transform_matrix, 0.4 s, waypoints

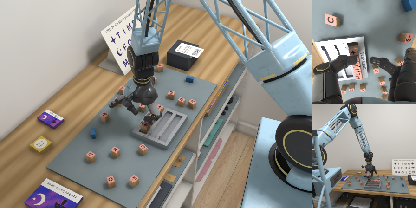R 581 -271 67, 6 -2 -100, 95 -30 6, 31, tips 0 -29 158, 30 118 163, 0 25 160, -30 116 164. Base. Camera 199 599 996, 26 -69 -67, -94 -35 0
matrix: 0.296 0.953 0.058 0.581 0.955 -0.296 -0.016 -0.271 0.002 0.060 -0.998 0.067; gripper: 0.031; thumb: 0.000 -0.029 0.158; index: 0.030 0.118 0.163; middle: 0.000 0.025 0.160; ring: -0.030 0.116 0.164
base: 0.000 0.000 0.000

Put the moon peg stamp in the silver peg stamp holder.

matrix: 0.754 0.657 0.025 0.671 0.657 -0.753 -0.039 -0.330 -0.007 0.046 -0.999 0.064; gripper: 0.035; thumb: 0.000 -0.030 0.158; index: 0.030 0.125 0.157; middle: 0.000 0.028 0.160; ring: -0.030 0.124 0.158
